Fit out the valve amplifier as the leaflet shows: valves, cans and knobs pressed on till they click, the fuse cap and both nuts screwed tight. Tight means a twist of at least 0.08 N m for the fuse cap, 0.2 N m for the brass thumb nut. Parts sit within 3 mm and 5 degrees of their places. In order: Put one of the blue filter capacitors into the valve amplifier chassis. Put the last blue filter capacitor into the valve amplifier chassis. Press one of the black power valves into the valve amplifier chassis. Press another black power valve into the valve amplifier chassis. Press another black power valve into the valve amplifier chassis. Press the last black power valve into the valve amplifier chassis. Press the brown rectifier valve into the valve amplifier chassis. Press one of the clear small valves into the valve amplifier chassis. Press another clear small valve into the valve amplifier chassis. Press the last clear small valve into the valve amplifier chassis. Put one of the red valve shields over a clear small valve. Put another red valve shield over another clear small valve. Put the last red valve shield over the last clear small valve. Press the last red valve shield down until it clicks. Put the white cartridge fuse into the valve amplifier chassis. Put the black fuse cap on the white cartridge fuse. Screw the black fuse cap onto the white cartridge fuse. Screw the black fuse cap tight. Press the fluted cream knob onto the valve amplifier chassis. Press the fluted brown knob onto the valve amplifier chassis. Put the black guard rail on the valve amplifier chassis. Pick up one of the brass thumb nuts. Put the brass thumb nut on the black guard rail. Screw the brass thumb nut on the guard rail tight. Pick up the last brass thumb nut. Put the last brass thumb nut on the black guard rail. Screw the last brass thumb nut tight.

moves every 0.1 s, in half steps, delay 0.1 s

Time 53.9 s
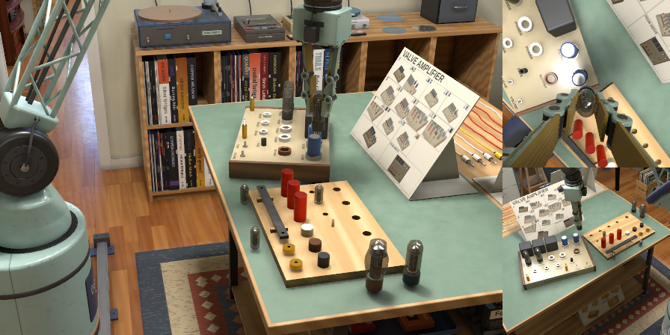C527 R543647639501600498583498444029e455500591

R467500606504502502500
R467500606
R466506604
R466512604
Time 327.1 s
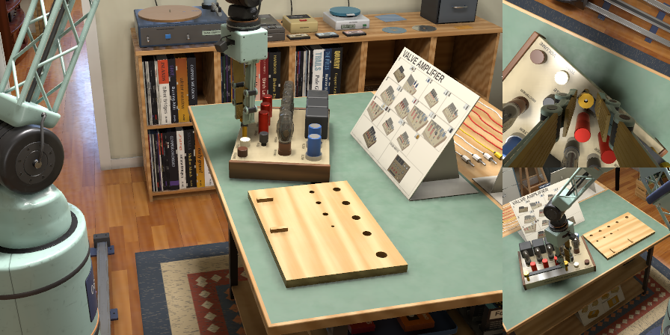C527 R497669675501600500450500587034e439501614

R500500500498500501466
hold
hold
hold
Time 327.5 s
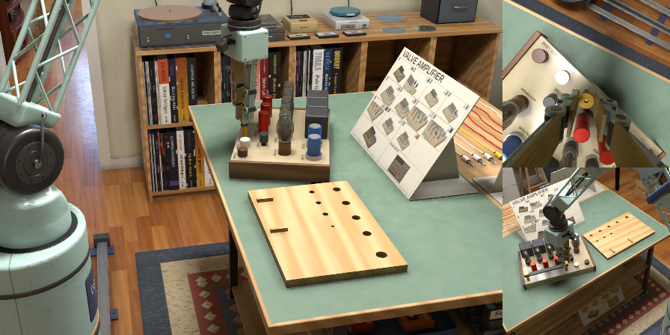C527 R497669675500600499450501587026e440501614

R500500500
R500500500502522499500
R500500500502554499500
R500500500500576500500
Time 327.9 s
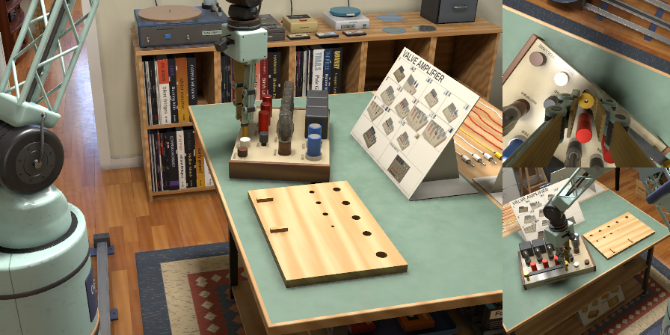C527 R497669675500600500461500592025e440501614

R500500500501582502500
R500500500501580502500
R500500500500580500500
R500500500500580500500
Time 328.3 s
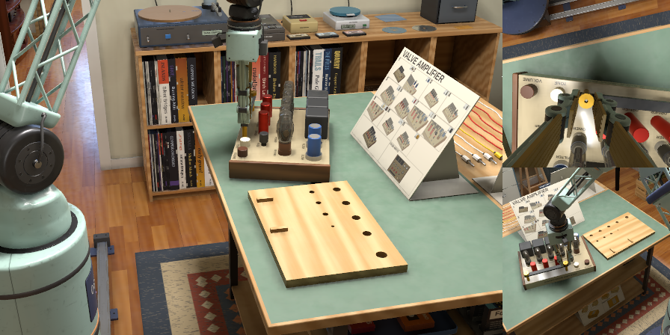C527 R497669675500600500528500596025e440501614

R500500500500580500500
R500500500500580500500
R500500500500580500500
R501500502500580500500
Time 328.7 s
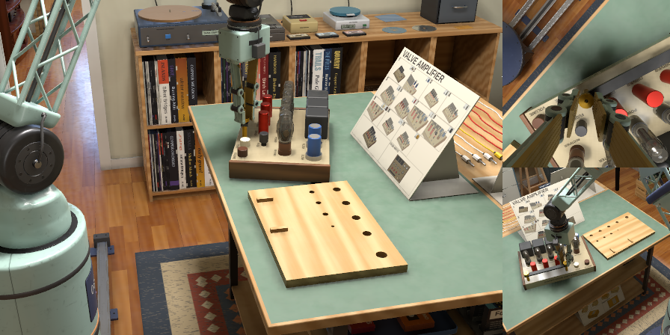C527 R497669675500600500578500563025e440501614

R501500502500582500500
R501500502500582500500
R501500502500580500500
R501500502500580500500
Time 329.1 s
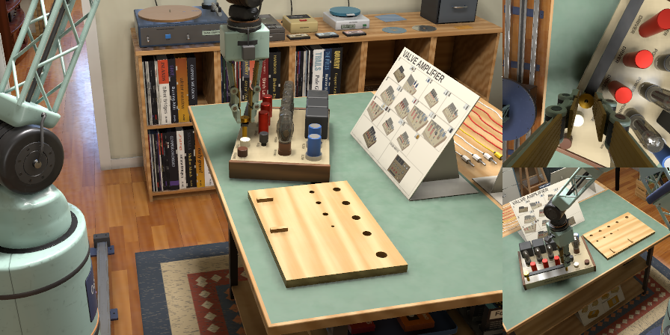C527 R497669675500600500600500507025e440501614

R501500502500580500500
R501500502500580500500
R501500502500580500500
R501500502500580500500
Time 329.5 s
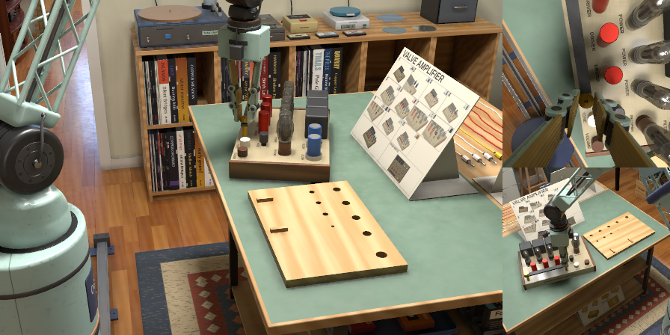C527 R497669675500600500589500455025e440501614

R501500502500580500500
R501500502500582500500
R501500502500582500500
R501500502500580500500
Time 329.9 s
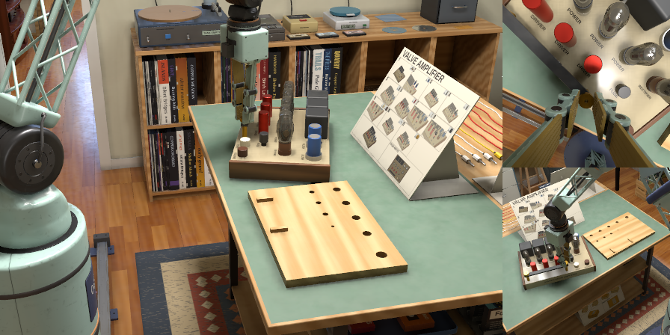C527 R497669675500600500540500408025e440501614

R501500502500580500500
R501500502500580500500
R501500502500580500500
R501500502500580500500
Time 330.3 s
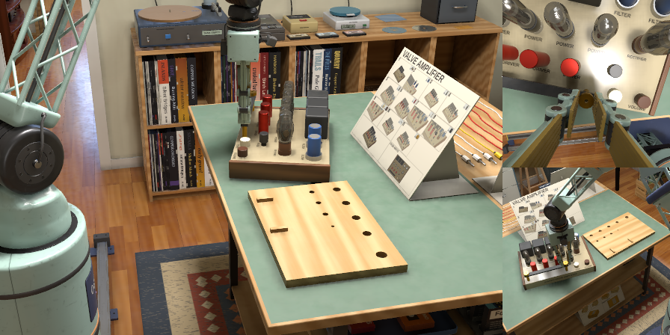C527 R497669675500600500488500401025e440501614

R501500502500580500500
R501500502500580500500
R501500502500580500500
R500500500500580500500
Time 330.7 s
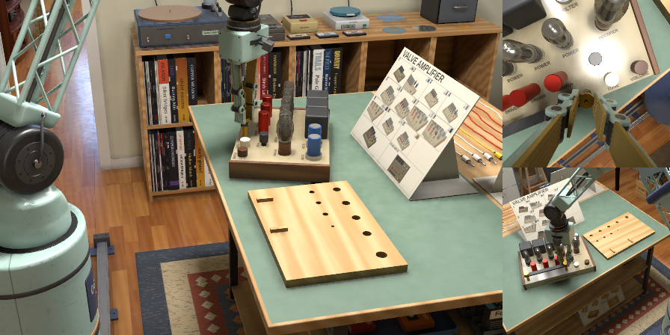C527 R497669675500600500428500431025e440501614

R500500500500580500500
R500500500500580500500
R500500500500582500500
R500500500500580500500
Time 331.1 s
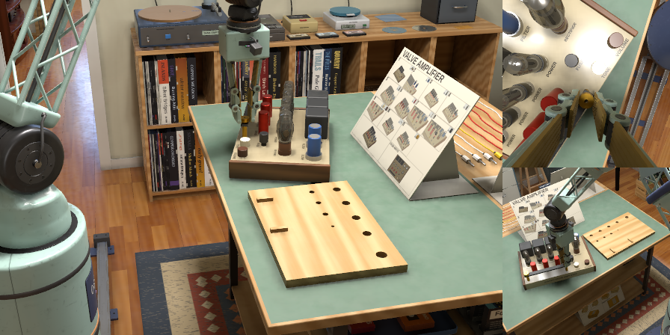C527 R497669675500600500401500485025e440501614

R500500500500580500500
R500500500500582500500
R500500500500578500500
R500500500500552500500
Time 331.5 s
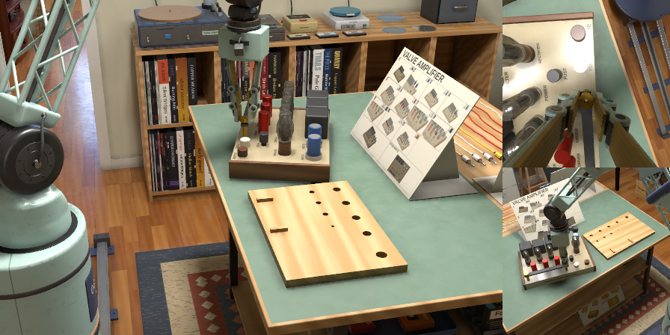C527 R497669675500600500410500543025e440501614

R500500500500522500500
hold
hold
R500500500500498500510
R500500500500498500509
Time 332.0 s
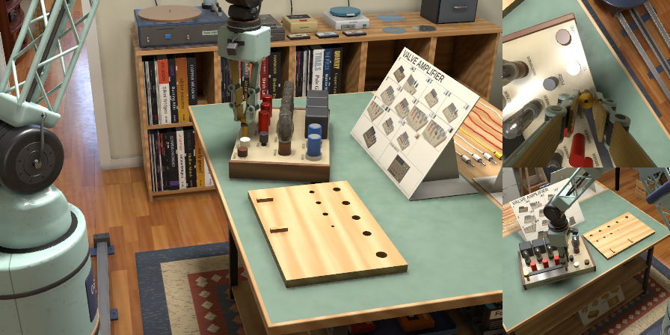C527 R497669675500600500415500552025e440501614

hold
hold
R500500500500498500500
R500500500500474500500
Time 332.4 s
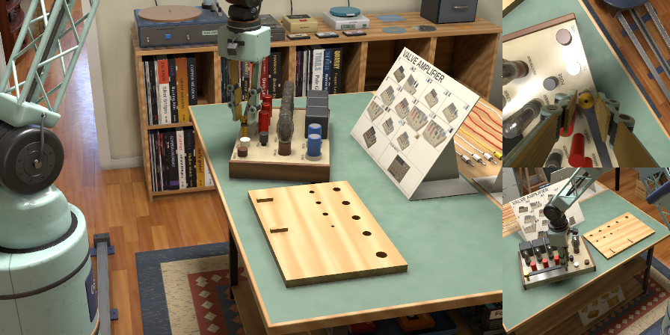C527 R497669675500600500414500551034e440501614

R500500500500442500500
R500500500500424500500
R500500500500420500500
R500500500500420500500
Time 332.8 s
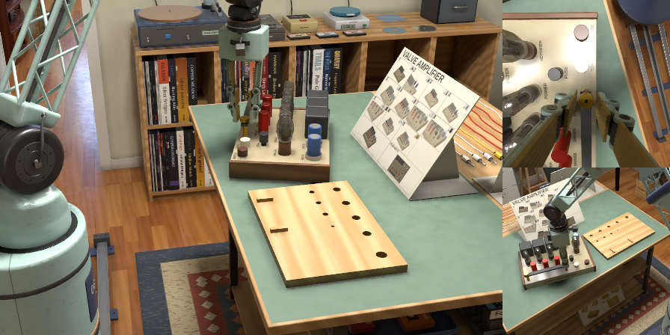C527 R497669675500600500402500518034e440501614

R500500500500420500500
R500500500500420500500
R500500500500420500500
R500500500500422500500
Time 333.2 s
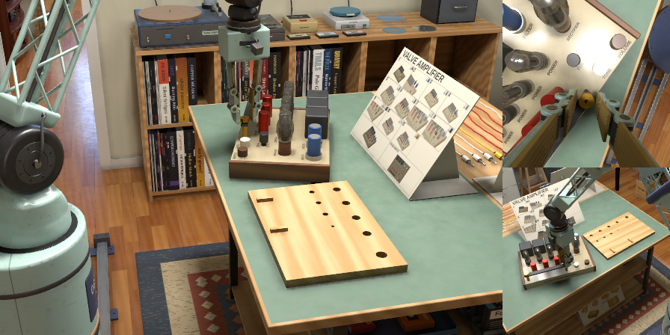C527 R497669675500600500413500452034e440501614

R500500500498422501500
R500500500498420501500
R500500500500420500500
R500500500501422502500
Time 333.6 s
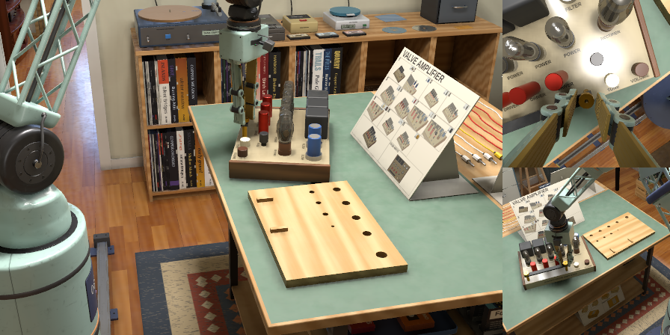C527 R497669675500600499449500414034e440501614

R500500500500422500500
R503500501500420500500
R500500500500420500500
R502500499500420500500
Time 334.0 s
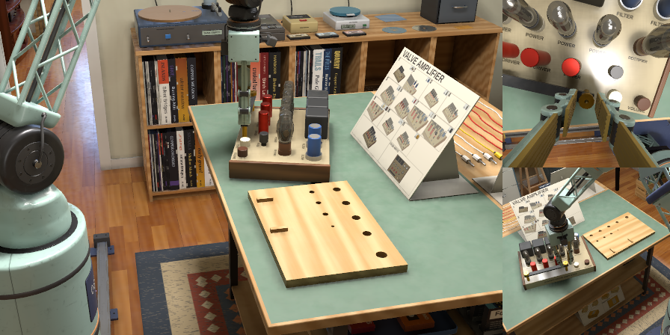C527 R497669675500600500514500401034e440501614

R498500501500422500500
R500500500500422500500
R500502500500420500500
R500500500500420500500
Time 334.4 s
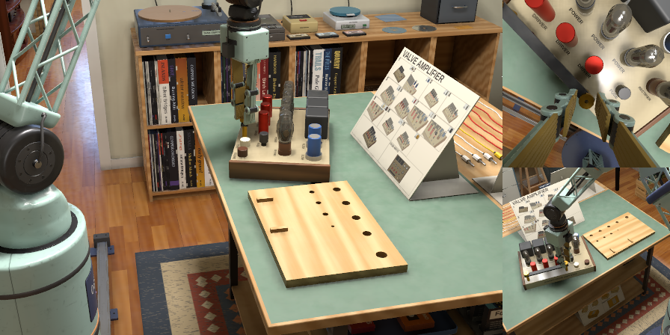C527 R497669675500600500568500426034e440501614

R500498500500420500500
R500500500500422500500
R500500500500422500500
R500500500500420500500
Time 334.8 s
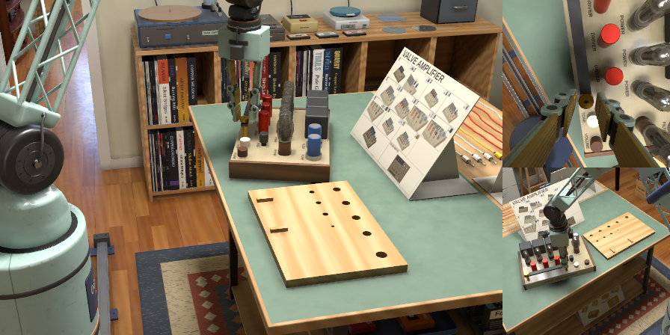C527 R497669675500600500597500477034e440501614

R500500500500420500500
R500500500500422500500
R500500500500422500500
R500500500500420500500
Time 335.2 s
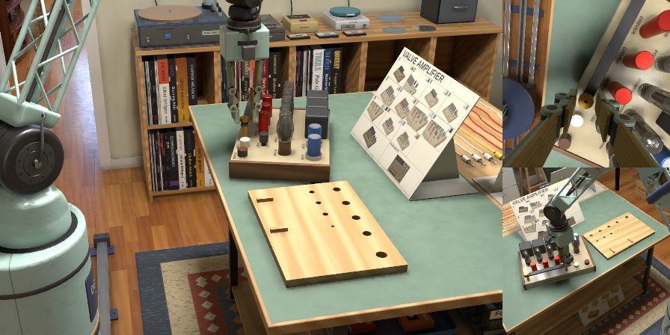C527 R497669675500600500595500530034e440501614

R500500500500420500500
R500500500500422500500
R500500500500442500500
R500500500500474500500
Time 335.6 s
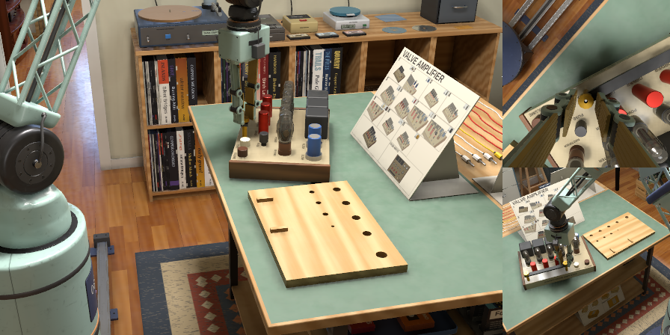C527 R497669675500600500557500582034e440501614

hold
R500500500500500500466
hold
hold
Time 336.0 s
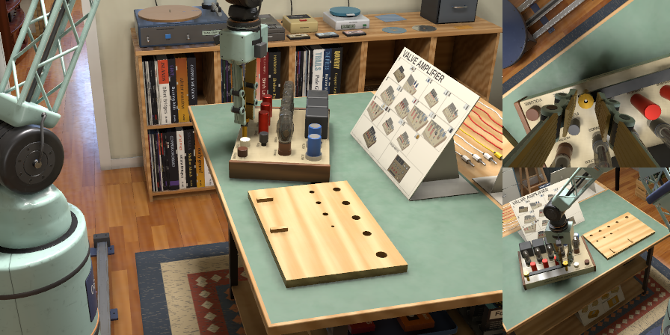C527 R497669675500600500552500586034e440501614

hold
hold
hold
hold
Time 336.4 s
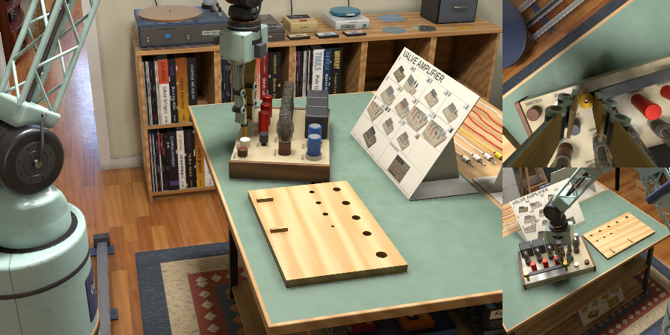C527 R497669675500600500552500585025e440501614

R500500500500522500500
R500500500500554500500
R500500500500574500500
R500500500500580500500
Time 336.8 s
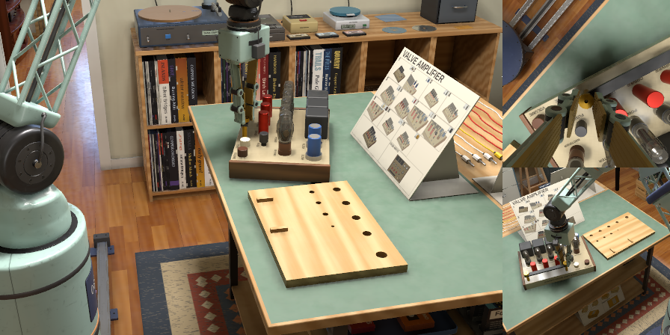C527 R497669675500600500577500563025e440501614

R500500500500580500500
R500500500500580500500
R500500500500580500500
R500500500500580500500
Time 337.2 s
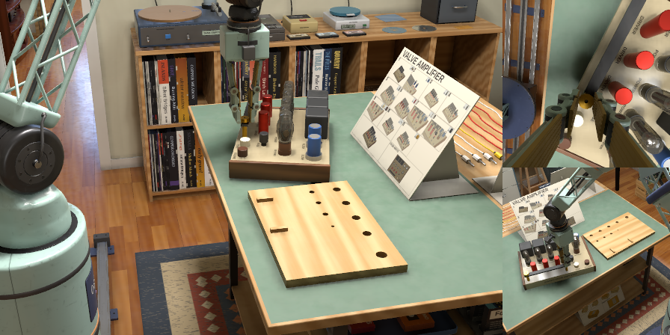C527 R497669675500600500600500508025e440501614

R500500500500580500500
R500500500500580500500
R500500500500580500500
R500500500500580500500
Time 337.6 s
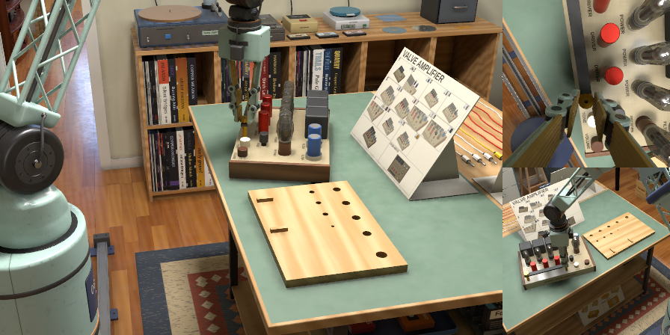C527 R497669675500600500590500456025e440501614

R500500500500580500500
R500500500500580500500
R500500500500580500500
R500500500500578500500
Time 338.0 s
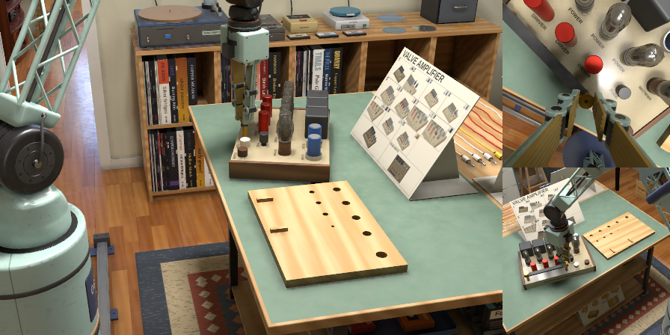C527 R497669675500600500549500413025e440501614

R500500500500580500500
R500500500500580500500
R500500500500580500500
R500500500500580500500
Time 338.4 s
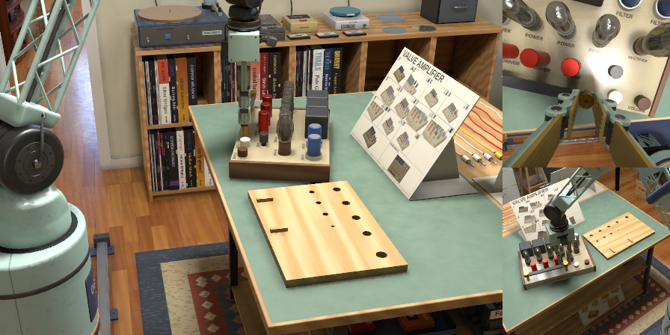C527 R497669675500600500483500401025e440501614

R501500502500580500500
R501500502498580501500
R501500502498580501500
R500500500500580500500
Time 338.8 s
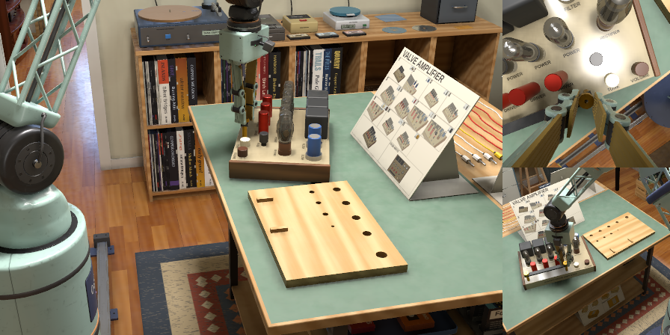C527 R497669675500600500430499428025e440501614

R500500500500580500500
R500500500500582500500
R501500502500584500500
R500500500500584500500
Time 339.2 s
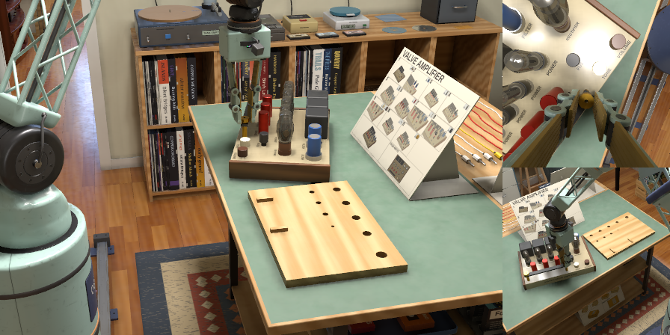C527 R497669675500600500404500473026e440501614

R500500500500576500500
R500500500500546500500
R500500500500520500500
R500498500500506500500
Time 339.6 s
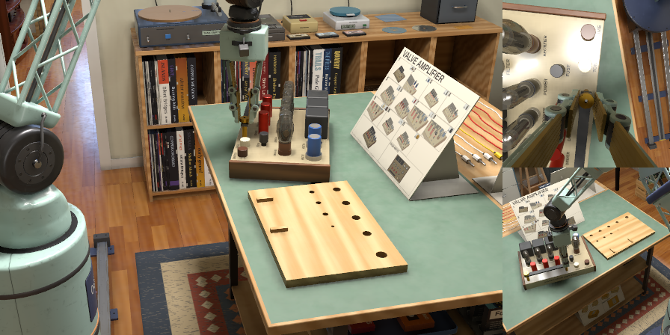C527 R497669675500600500401500516026e440501614

hold
R500498500500502500510
R500498500500502500508
hold
hold
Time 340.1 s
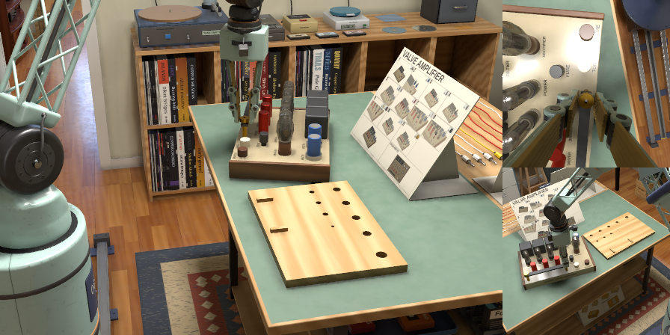C527 R497669675500600500401500517034e440501614

R500500500500500500500
R500492500
R500480500
R500458500
R500438500
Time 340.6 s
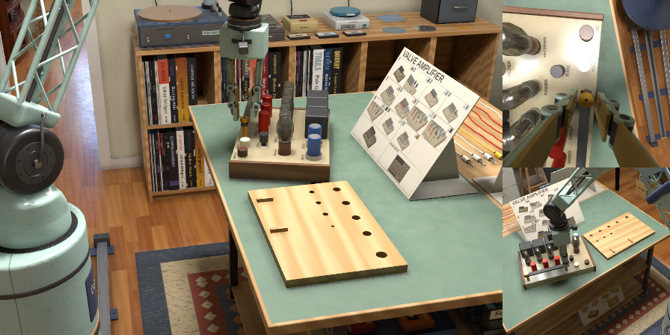C527 R497666675500600500401500517034e438500612

R500420500
R502410499
R508412490
R516424477
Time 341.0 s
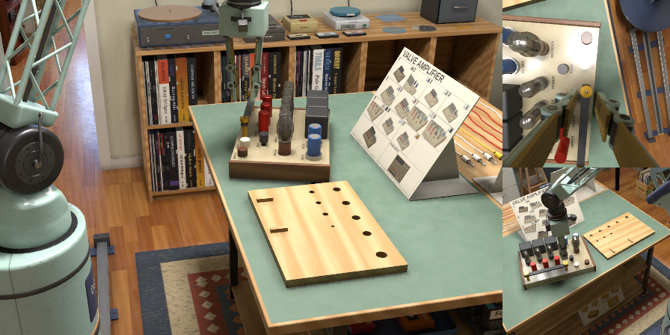C527 R497648675500600501401500517034e431494604

R535446458
R550466438
R561482426
R563492425
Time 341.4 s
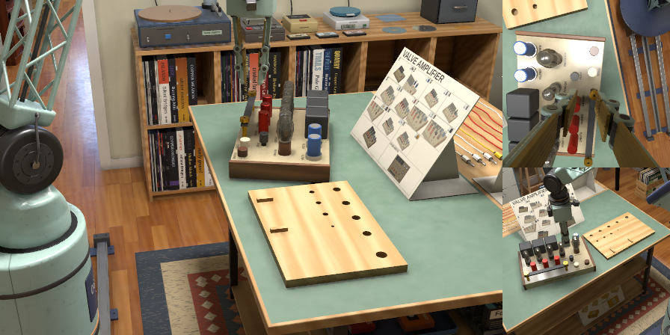C527 R504638667500600501401500517034e430492597

R556498432
R546500443
R530500461
R518500476
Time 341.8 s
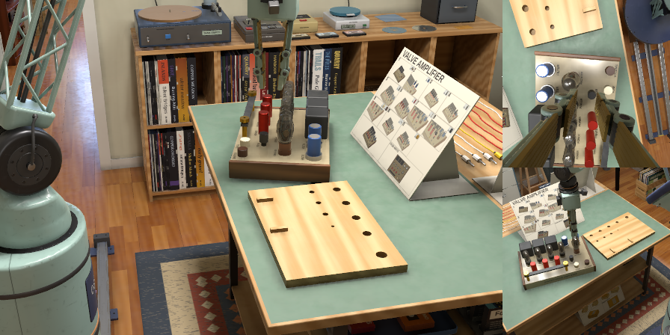C527 R517637651499600501401499517034e435492591

R508500490
R502500496
hold
hold
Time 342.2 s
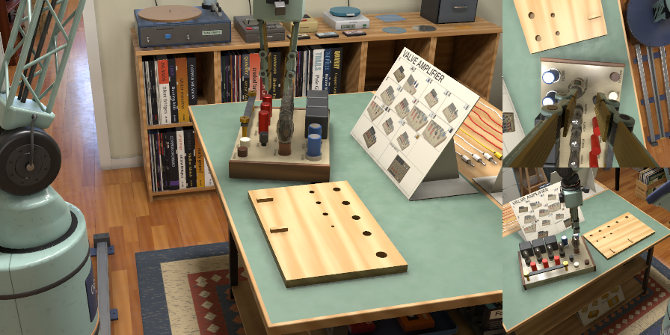C527 R518637649499600500401499517034e436492590

hold
hold
hold
hold
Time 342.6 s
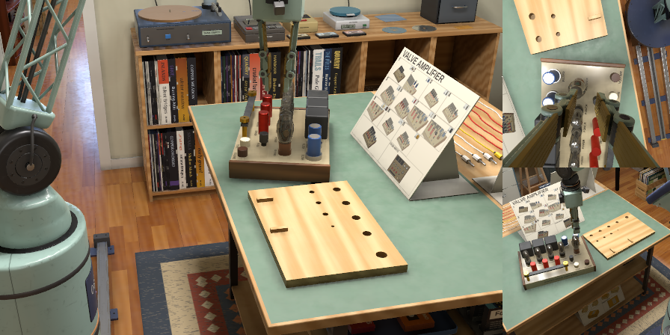C527 R518637649500600500401500517034e436492590

hold
hold
hold
hold
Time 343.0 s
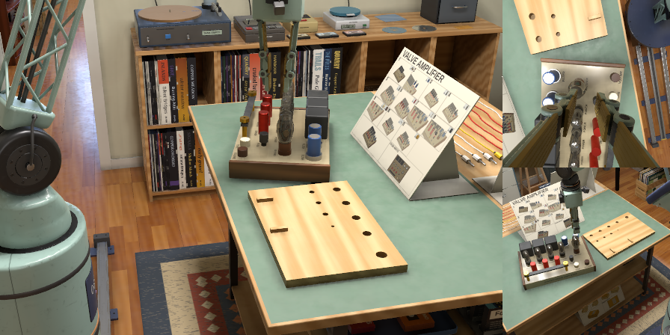C527 R518637649500600500401500517034e435492590

hold
hold
hold
hold
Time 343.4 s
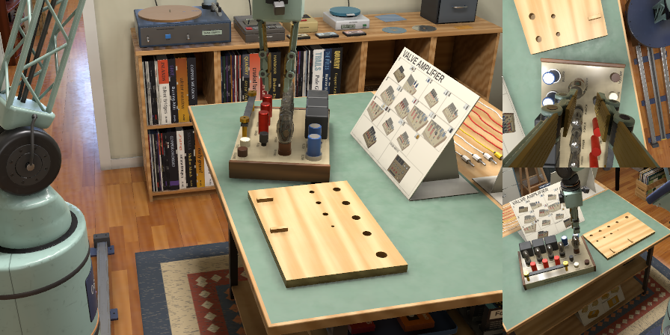C527 R518637649500600500401500517034e435492590

done
